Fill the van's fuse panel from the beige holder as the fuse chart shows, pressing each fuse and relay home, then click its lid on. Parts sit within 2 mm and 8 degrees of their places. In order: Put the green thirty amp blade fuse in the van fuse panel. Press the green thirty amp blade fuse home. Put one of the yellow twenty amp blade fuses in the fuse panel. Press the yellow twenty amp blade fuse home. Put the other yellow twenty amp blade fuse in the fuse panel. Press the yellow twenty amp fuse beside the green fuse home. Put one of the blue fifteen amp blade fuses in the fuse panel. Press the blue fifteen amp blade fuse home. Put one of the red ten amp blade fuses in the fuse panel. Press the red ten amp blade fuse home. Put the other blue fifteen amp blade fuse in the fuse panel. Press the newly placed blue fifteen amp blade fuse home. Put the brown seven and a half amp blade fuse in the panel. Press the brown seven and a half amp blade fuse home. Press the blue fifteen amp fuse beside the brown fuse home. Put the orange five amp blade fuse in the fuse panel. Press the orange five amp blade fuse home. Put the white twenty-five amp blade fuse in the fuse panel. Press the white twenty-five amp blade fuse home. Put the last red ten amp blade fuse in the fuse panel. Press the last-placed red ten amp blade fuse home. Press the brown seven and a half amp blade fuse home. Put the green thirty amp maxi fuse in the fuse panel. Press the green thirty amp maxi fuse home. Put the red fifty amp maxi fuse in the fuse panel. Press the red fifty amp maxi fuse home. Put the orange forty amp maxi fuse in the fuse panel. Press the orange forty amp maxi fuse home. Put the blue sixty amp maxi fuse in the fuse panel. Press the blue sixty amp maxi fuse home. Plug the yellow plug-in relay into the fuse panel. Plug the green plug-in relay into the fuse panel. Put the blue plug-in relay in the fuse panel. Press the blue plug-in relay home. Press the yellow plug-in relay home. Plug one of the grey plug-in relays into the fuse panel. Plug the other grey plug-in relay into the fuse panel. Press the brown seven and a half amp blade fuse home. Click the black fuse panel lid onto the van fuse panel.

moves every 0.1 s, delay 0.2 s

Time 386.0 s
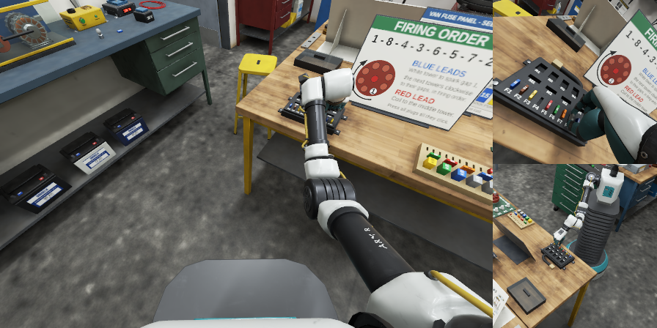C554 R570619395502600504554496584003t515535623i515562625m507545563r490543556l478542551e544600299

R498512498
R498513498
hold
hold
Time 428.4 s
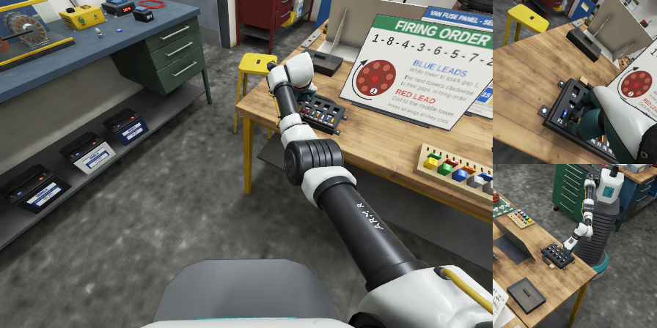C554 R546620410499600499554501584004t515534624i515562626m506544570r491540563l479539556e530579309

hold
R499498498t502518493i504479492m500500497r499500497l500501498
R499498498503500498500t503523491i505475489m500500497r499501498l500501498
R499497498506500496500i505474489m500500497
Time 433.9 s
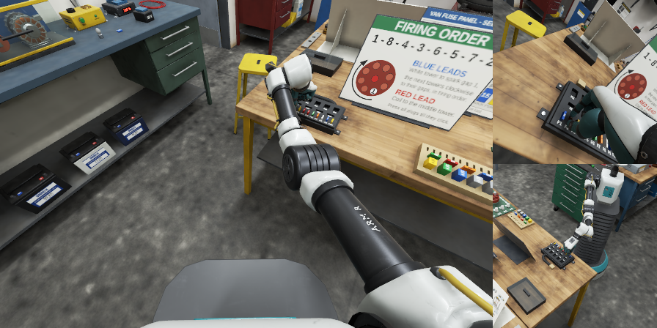C554 R546618411502600504554495584000t515535625i516557626m506543574r490540566l479539559e530582308

R499498498t500499500i500502500m500500501r500500502l500500501
Rt500498500i500504500
Rt500496500i499506500m500500501l500500501
Rt501494500i499509500
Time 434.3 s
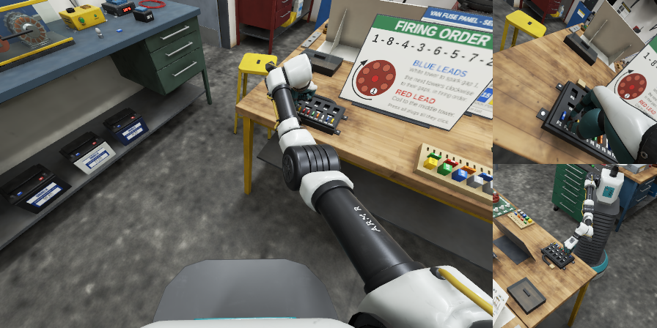C554 R546618411502600504554495584003t514533625i516558625m506544574r490540566l479539559e530582308

R499498499t501496500i499506500
Ri500502500
Rr500500499
R499496498
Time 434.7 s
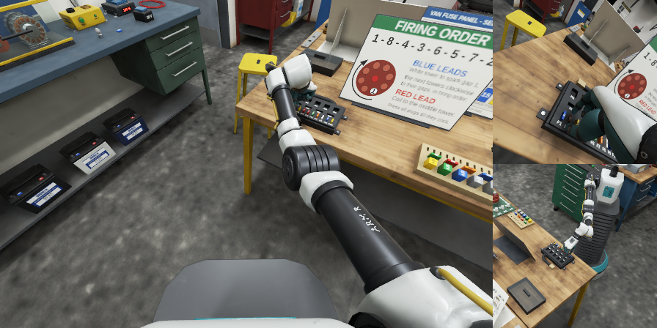C554 R546618410502600504554495584011t515528625i515566625m506544574r490540567l478539560e530582308

R499493498
R499491498
R500490497
R501490497
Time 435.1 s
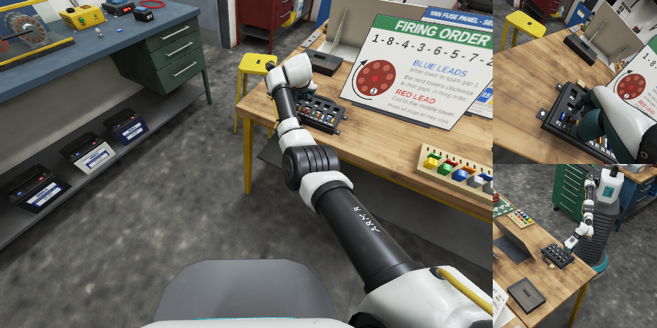C554 R546617410502600504554495584011t515528625i515565625m506544574r490540566l478539560e530582308

R501490497499500500500
hold
R500496498499500501500
hold
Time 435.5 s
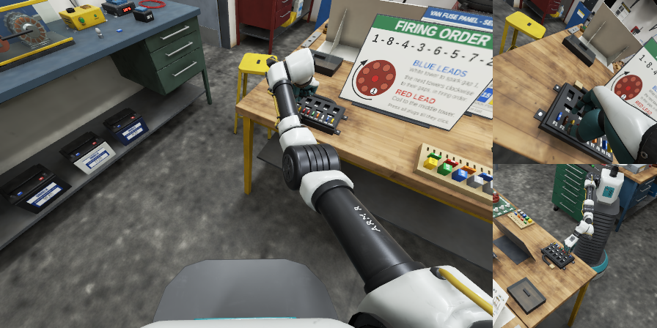C554 R547614410502600504554496584011t515528625i515565625m506544574r490540566l478539560e530581308

hold
hold
R494500494501500499500t500507500i500495500
R491502490502500499500
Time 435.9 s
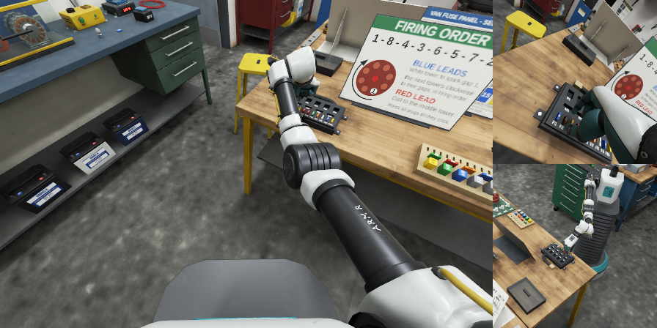C554 R547614410501600503554497584011t515528625i515565625m506544574r490540566l478539560e530581308

R492503491t500506500i500495500
R497500495t500505500i501494500
R499501498500500499500t500504499i501496499
R499503499t500509497i501492497m500500498r500501498l501500498
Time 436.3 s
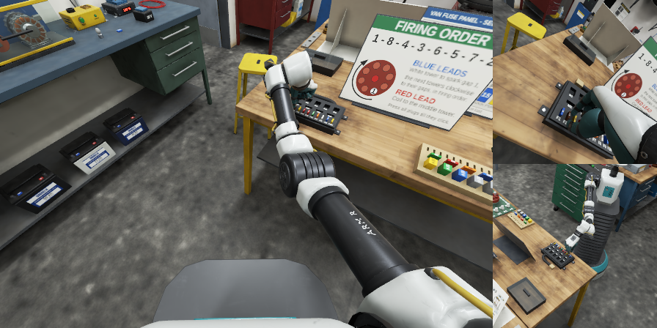C554 R545615407502600505554495584001t515536625i516559626m506544574r490540566l478539560e528586306

R499503499t500501500i500499500m499500500r499500500l501500500
R499501499m500500501r500500501
R499501499m500500501l500500501
R499501499t500499500
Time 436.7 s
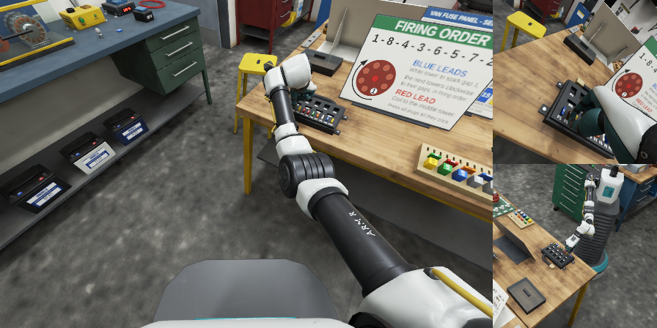C554 R545616407503600505554495584000t515540624i516555625m506544573r490540565l479539559e528586306

R499502498
R499504498
R498506497
R498508497
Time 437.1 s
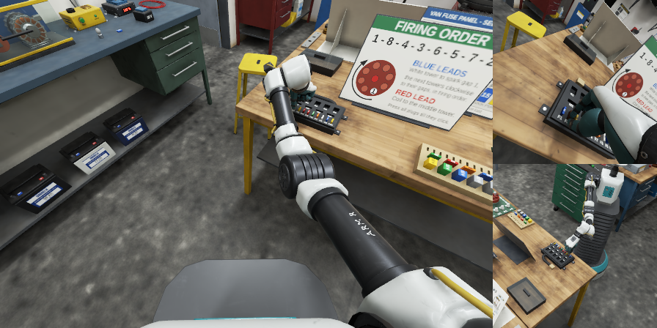C554 R545617407503600505554494584000t515538624i516556625m506544574r490540566l479539560e528586306

hold
hold
R500508496
R501510496i499501501
R499510497
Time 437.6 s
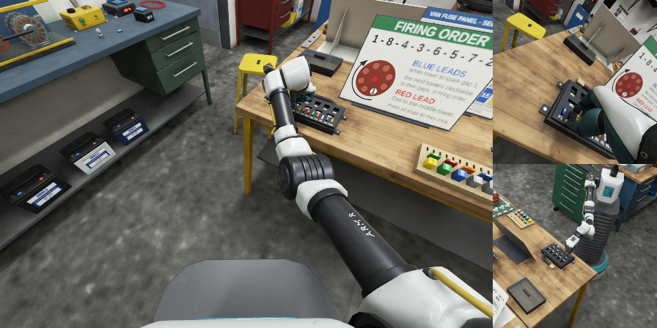C554 R544617408503600506554493584000t515538624i516555625m506544574r490540566l479539560e528587306

R498511498i499502501
R499511497
R501511496i499503500
R499511497i499504501
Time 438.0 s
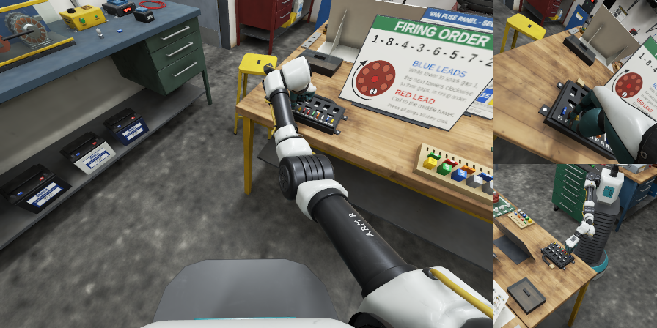C554 R545617408503600507554493584000t515538624i516554625m506544574r490540566l479539560e528587306

R497511498
R497511497i499505501
R498511496i499506501
R499511496
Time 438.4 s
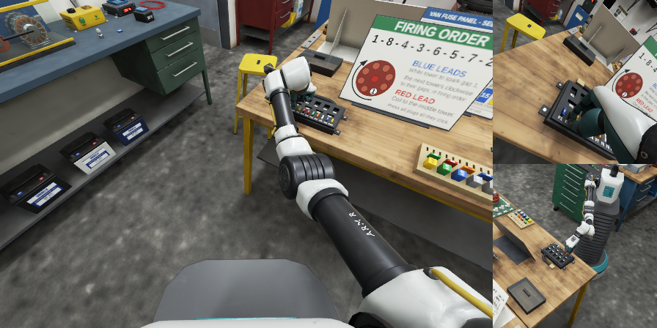C554 R545617409503600507554493584000t515538624i516553625m506544574r490540566l479539560e528587306

hold
Ri499505502
Ri499506502
hold
R499509497
R499506497
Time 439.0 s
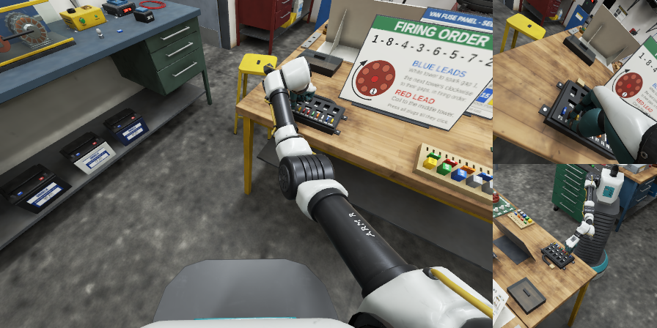C554 R545617408503600507554493584000t515538624i516555625m506544574r490540566l479539560e528587306

R499502498
R500498499i499506502
R500495499
R500493499
R501493503498500501500t500489500i499512499
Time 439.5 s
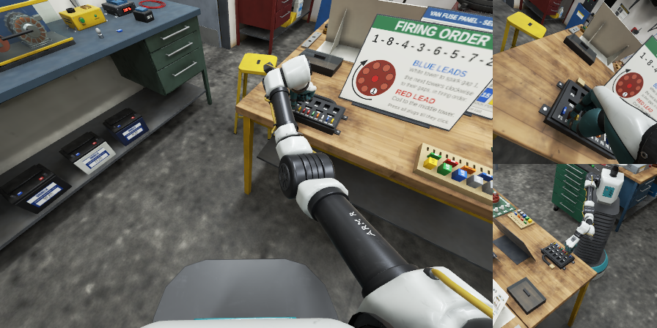C554 R545617408503600505554495584000t515538624i516559626m506544574r490540566l479539560e528586306

R503495509494500504500i500508498
R506498510493500505500i500505499
Rt500496500i500500499
R501501500498500501500
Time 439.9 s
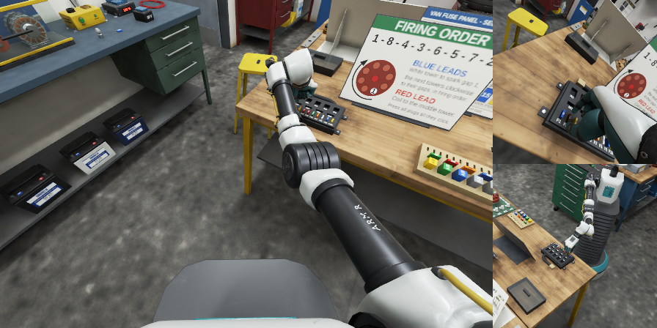C554 R546616410499600499554501584011t515529624i515568626m506544574r490540566l479539560e530580309

R498503499497500502500
R499504499497500502500
R500505498
R500505497
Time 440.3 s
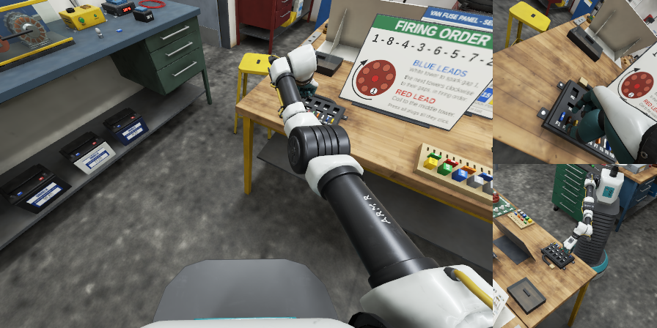C554 R546617411496600494554507584013t515527624i515567625m506544574r490540566l479539560e532570312

R499502498500500500500
R499501498
R499499498
hold
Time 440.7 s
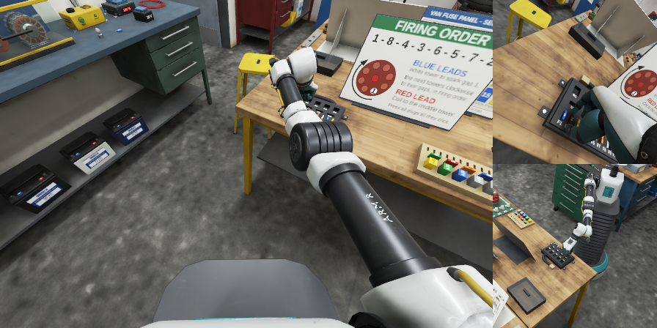C554 R546619411495600494554508584013t515527624i515567625m506544574r490540566l479539560e532570312

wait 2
Rt500505500i500497500
hold
Rt500505500i500497500
Rt500499500i500496501
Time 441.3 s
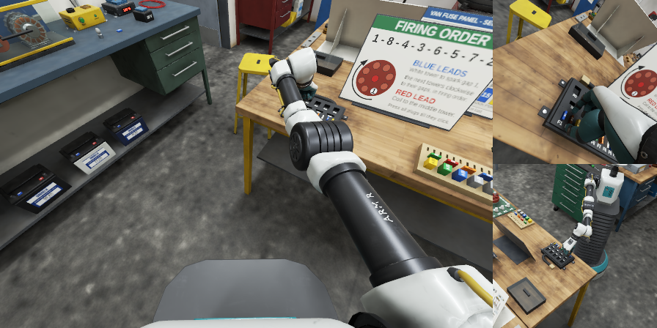C554 R546619411495600494554508584012t515528624i515566625m506544574r490540566l479539560e532570312

Rt500499500
Ri500495500
Ri501492500
hold
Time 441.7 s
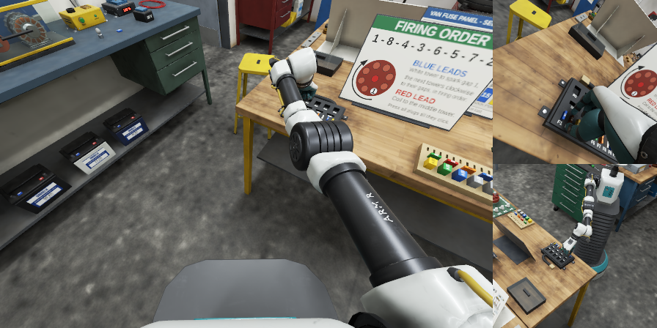C554 R546619411495600494554508584009t515528625i515562626m506544574r490540566l479539560e532570312

Rt500505499i501495498
Rt500510497i501492496m500500498r500500498l500500498
Rt501511497i502491496m500500497r500500497
Rt501513497i502488496m500500497l501500497
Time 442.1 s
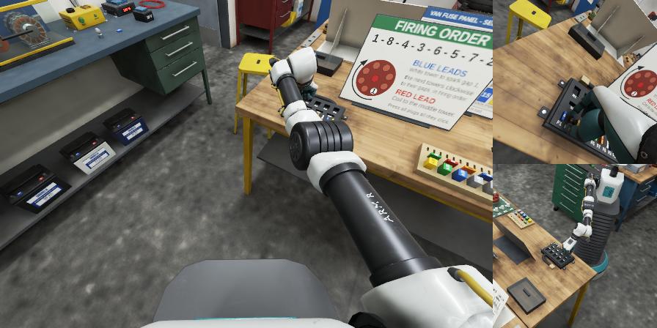C554 R546619411495600494554508584008t515529625i516559626m506544574r490540566l479539559e532570312

Rt501513497i502487496m500500497r500500497
Rm500500497r500500497l501501497
Rm500500497
Rm500500497r500500497l500500498
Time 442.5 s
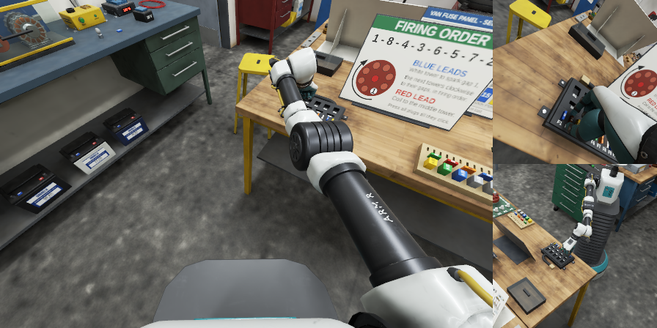C554 R546619411495600494554508584006t515530624i516559626m506544570r491540562l479539556e532570312

Rm500500497l500500498
R499497498m500500497r500500497l500500498
R499496498
R499495498m500500497r499501498l500501498
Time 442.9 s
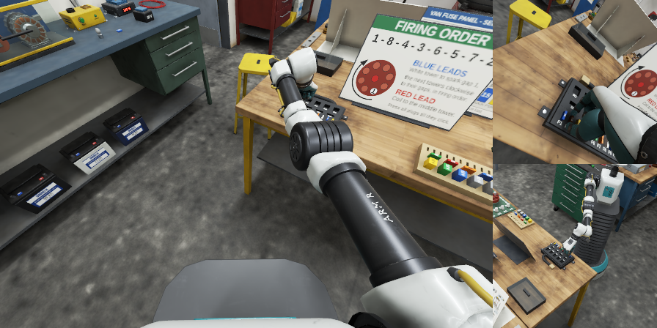C554 R546619411495600494554508584006t515530624i516559626m506544567r491540559l479540553e532570312

hold
hold
R499497498m500501499r500502499l500501499
R499499498t501510498i501490497r500501499
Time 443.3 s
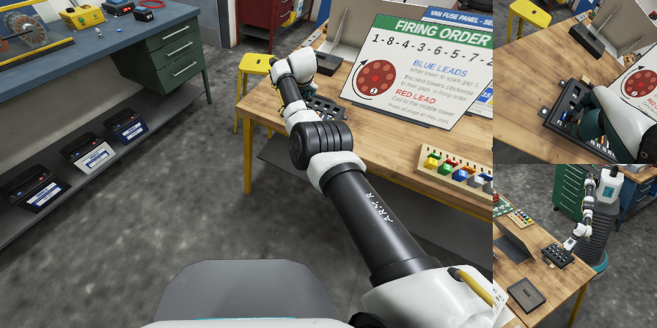C554 R546619411495600493554508584006t515530624i516559626m506544564r490541557l479541552e532570312

Rt500503499i500497499m500500501r500499500
Rt500499500i500501500m500499501r500499501l500499501
Rt500497500i500503500
Rt500495500i499505500
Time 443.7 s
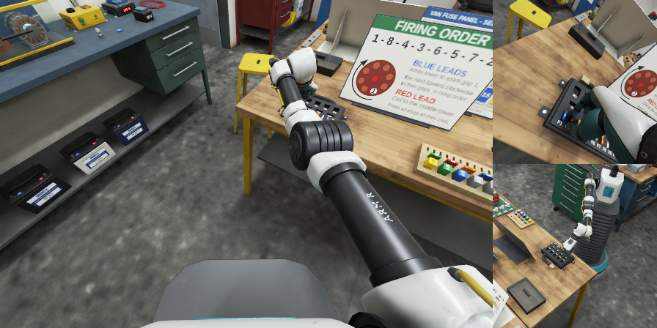C554 R546619411495600494554508584008t515529625i515560626m507544564r490541557l478541551e532569312

Rt500495499i499508499m500499504r500499504l501498502
Rt500499500i499508499m500500504l501499505
Rm500500504
Ri501500500r500501504l500500503
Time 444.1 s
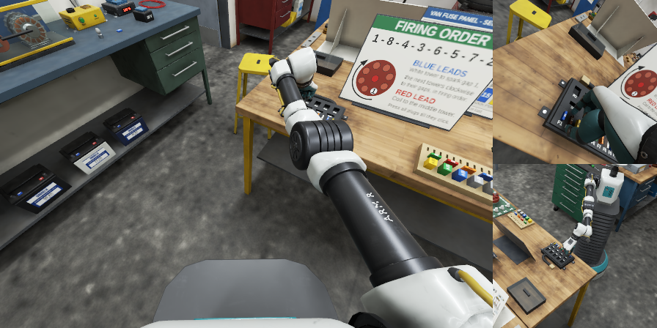C554 R546619411495600494554508584016t514525624i515568625m507543567r490540560l479539554e532569312

R499496497t500501500i500498501m500500502l500500502
R499493497501500499500i500497501m500500502r500501503l500500502
R498490497503500498500i500498500m500500502r500500502
R497490495505500497500m500500502r500500502l500500502
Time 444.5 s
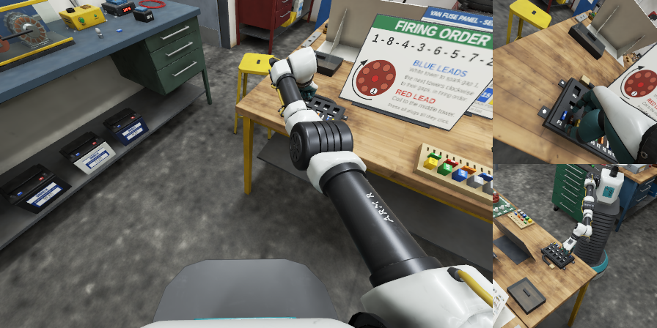C554 R546618411496600494554507584015t515526625i515568626m507544570r490541564l478539558e532570312

R495491490507500495500m500500502
R492493486508500495500m500500502r500500501
R493495488m499500502
R497496494502500499500m499500502
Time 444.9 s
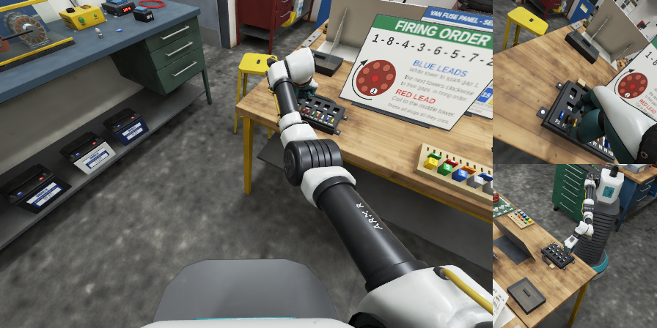C554 R545616409501600501554499584014t515526625i515567625m507543572r490541566l478539559e530579309

hold
Rt500506500i500495500
hold
Ri500495500
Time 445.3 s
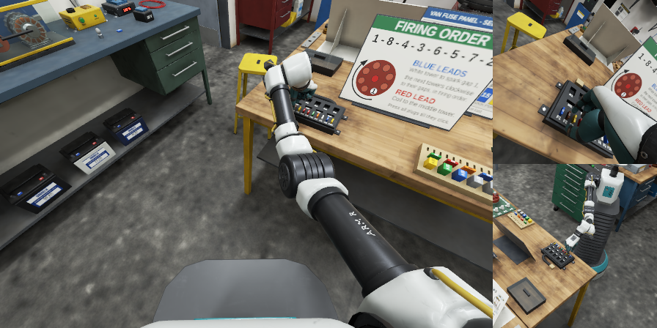C554 R544615407502600505554495584012t515527625i515566626m506543574r490541566l478539560e528586306

Rt500505500i500494500
Rt500505500i500495500
Rt500505500i500495500
Rt501503499i501496499
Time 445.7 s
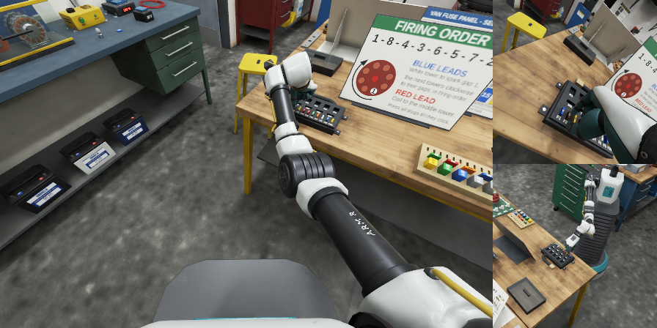C554 R544615407502600505554495584003t515533625i516560626m506543574r490541566l478539560e528586306

Rt501507498i502492498m500500498r500500498l501500498
R499499499t500501500i500499500m500500501r500499500l501500500
R499500499
R499502499r500500501l500500501
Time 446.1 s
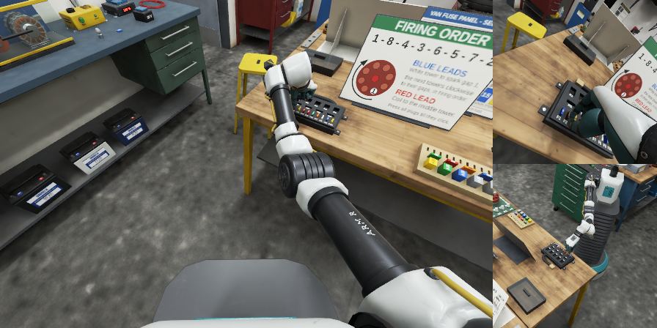C554 R544615407502600505554495584000t516540624i517553625m506543573r490540565l479539559e528586306

R500502498
R500502498
R499502498
R498504498
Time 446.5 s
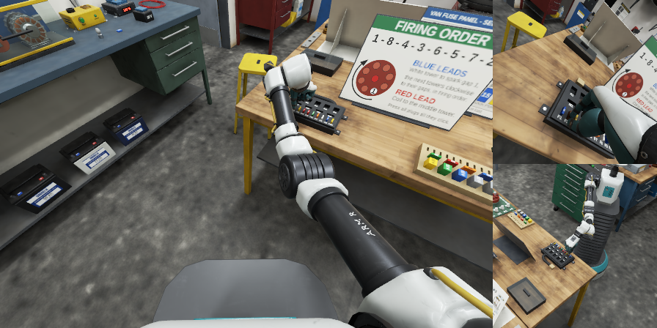C554 R545616407502600505554495584000t515538624i516555626m506543575r490540566l479539560e528586305

R498505498
R498507497
R498510497i500501500
R498513496
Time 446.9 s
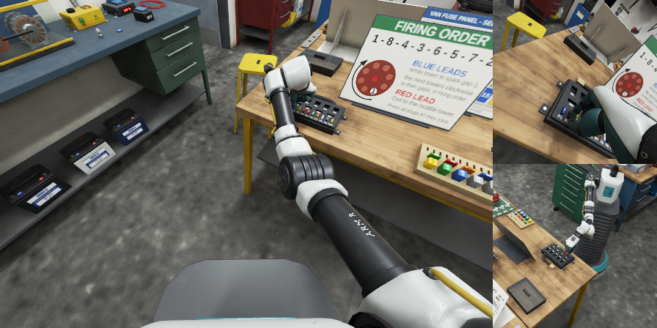C554 R545617407502600506554494584000t515538624i516555626m506543575r490540566l479539560e528587306

R498515496
R498516495
hold
hold
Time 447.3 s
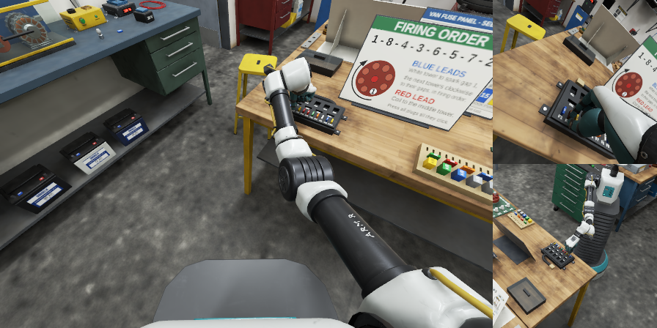C554 R545617408503600508554492584000t515538624i516555625m506543575r490540566l479539560e528588306

R498513496
R499510497
R499507498
R499504498
R499500498i499502501
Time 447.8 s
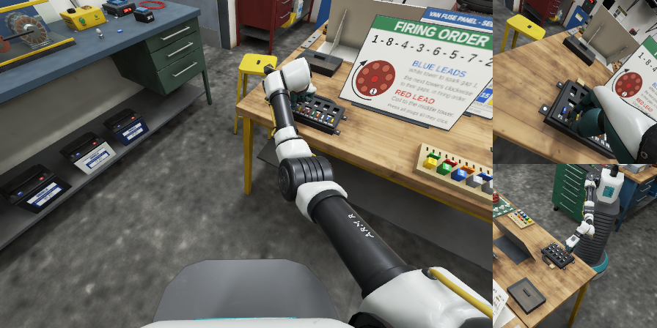C554 R545617408503600507554493584000t515538624i516555625m506543575r490540566l479539560e528588306

R499496498
R499494499
R500493501t500494500i499508501
R502494506498500501500t500489500i499511500
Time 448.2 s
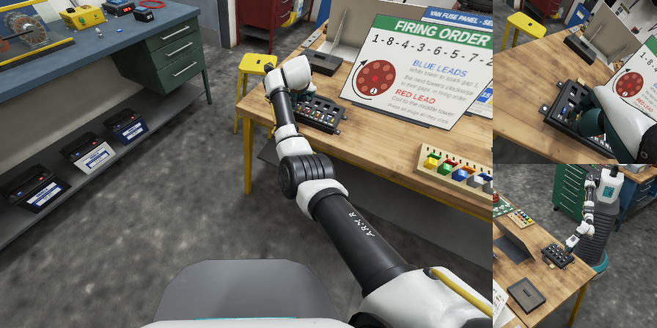C554 R545617407502600505554495584000t515538624i516556626m506543575r490540566l479539560e528587305

R505497510496500502500i499509499
R505498508496500502500
hold
R499502499499500501500i500501500
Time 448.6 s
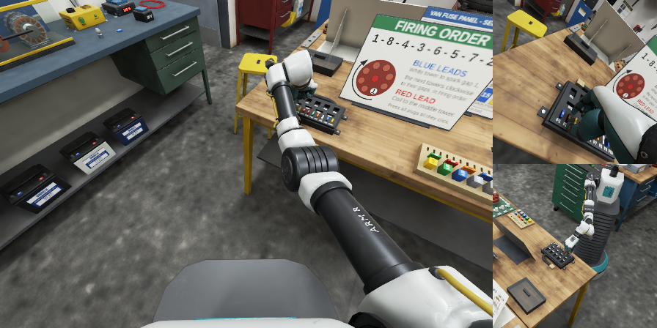C554 R546616410501600502554498584010t515529624i515565626m506543575r490540566l479539560e530581308

R498505498499500501500
R499506499
R499504499
R500502499
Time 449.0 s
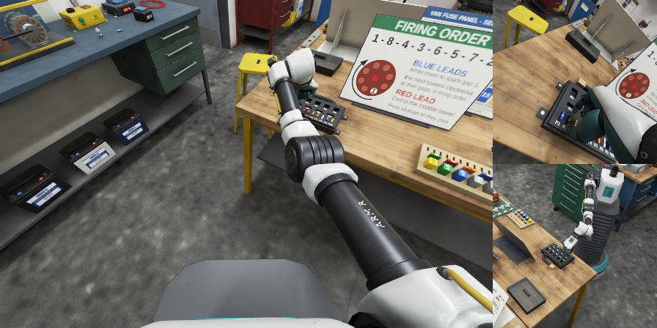C554 R546618410499600499554502584013t515527624i515566625m506543575r490540566l479539560e531577310

R499502498
hold
R499500498
hold
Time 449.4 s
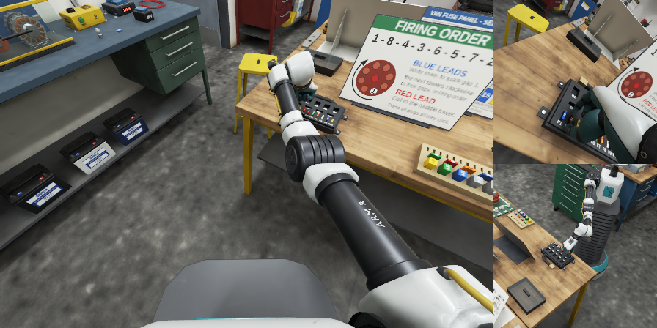C554 R546619411499600499554502584013t515527624i515566625m506543575r490540566l479539560e531577310

Rt500506499i500496499m500500499
Rt502523493i503479493m500500497r500500498l500500498
Rt505539482i507463482r500500497
Rt507548470i509458471m500500497l501500497
Rt507546471i509459472m500500497r500500497
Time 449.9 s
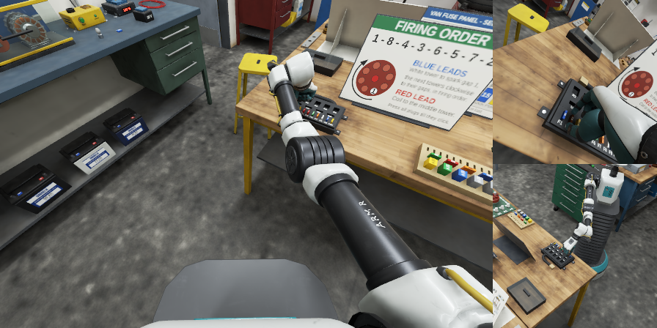C554 R546620410499600499554502584006t515531624i516561624m506543574r490540566l479539559e531577310

Rt507545473i509460474m500500497r500500497l501501498
Rt506541477i508462477m500500497r500500497l500500498
Rt505536482i507466482m500500497r500500497l500500498
Rt504529487i505472487m500500497l500500498
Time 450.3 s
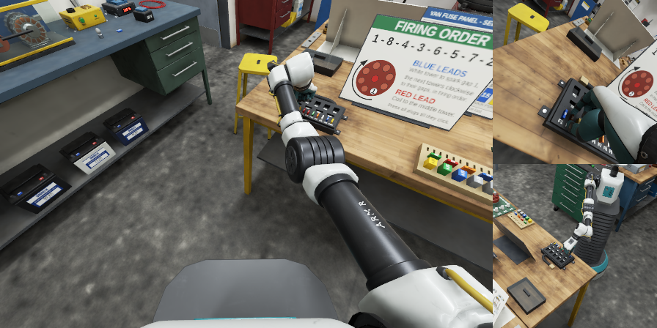C554 R546620410499600499554502584003t515534623i516561624m506544569r490540561l479540556e531577310

Rt503522491i504479492m500500497r500501497l500501498
R499497498501500499500t502515495i502487495m500500497l500501498
R498497497503500498500t501509497i500492497m500500497r499501498l500501498
R496497496504500498500t500508498i499493498m500501498r499501498
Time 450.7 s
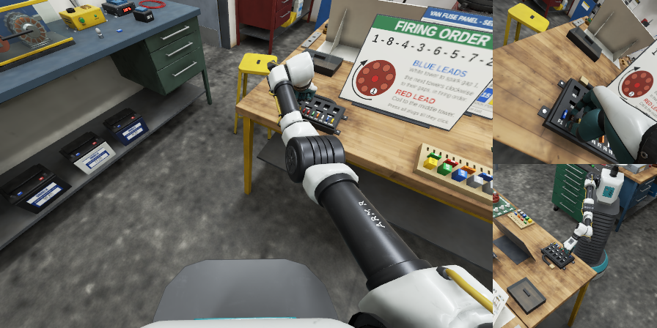C554 R546620410499600499554502584004t516533623i518561624m506544566r491541558l479540553e531578310

R496496495504500498500t501510497i501490497l500501499
R497496495t502517494i503482493r500502499
R498497496501500499500t503522492i505475489
Ri505473489
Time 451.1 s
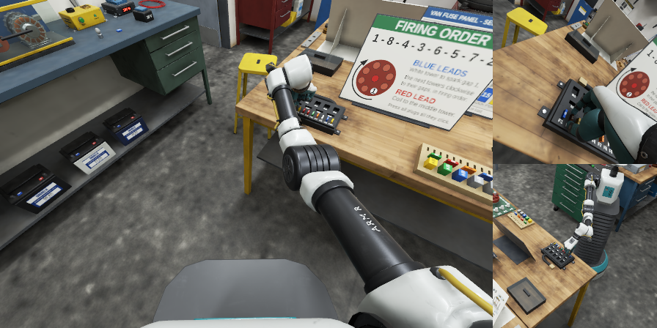C554 R546619409501600503554496584005t515534623i515563625m506545563r490542556l478541551e529584307

Rt502522491i505472487
Rt502520492i505474489
R498496497501500499500t502517493i504477491
R497495496502500499500t502516494i503478491
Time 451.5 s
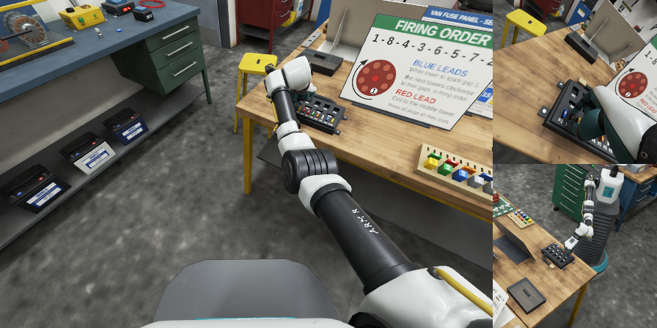C554 R546619409502600504554496584003t515535623i516563625m506545563r490543556l478542551e529584306

R496495495503500498500t502515495i504479492
R496497494502500498500t502515495i503483495
R496499495502500499500
Rt500505498i501486495
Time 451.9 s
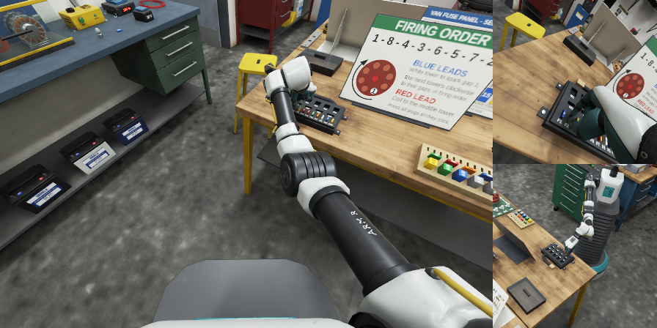C554 R545618409503600507554492584000t516542621i516560624m506545563r490543556l478542551e528586306

Rt499500500i501490496
Rt500496501i501493497
Rt500494502i501496499
Rt500492502i500498499m500500501r500500501l500500501
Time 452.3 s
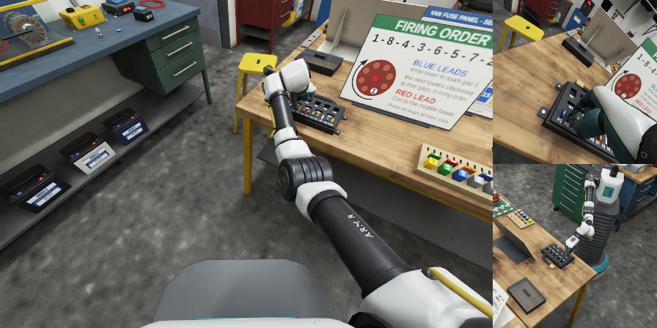C554 R545618408505599509554490584000t515544621i516561625m506545563r490543556l478542551e528588304

R499499499499500500500t500493502m500500503r500499503l501499502
R501497502498500500500t499492502i499500500m500499510r500498508l501498507
R502495503497500501500l500498504
R501492503496500502500m500500505r500499505
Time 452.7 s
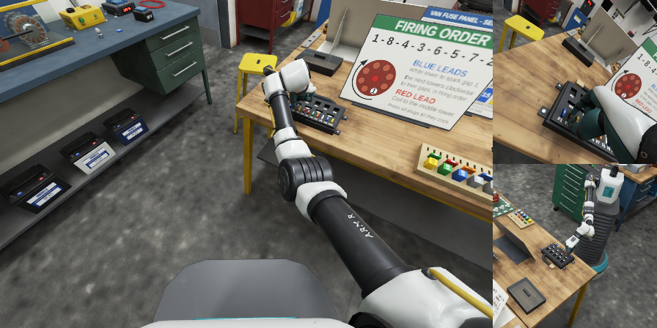C554 R545618409505600508554491584002t516536623i516562625m506544565r490542558l478541553e528587305

R502490502495500503500m500500502r500499503l500500502
R502489501495500504500m500500502r500500502
R502492500
Rr500500501l500500501
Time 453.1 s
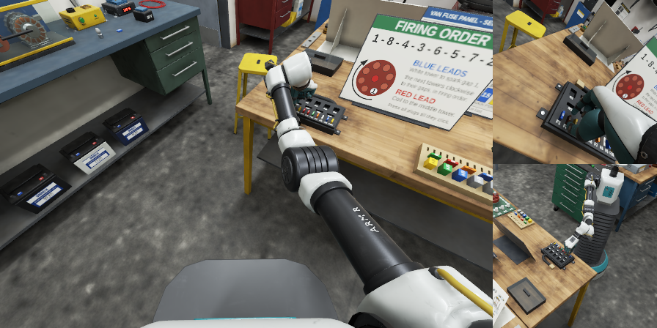C554 R546616410501600502554497584007t515531624i515563625m506543573r490540565l478539557e530579309

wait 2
Rt501499501i500502501l501500501
Rt500490502i499513502
Rt500475502i499525502
Rt500467500i499530500
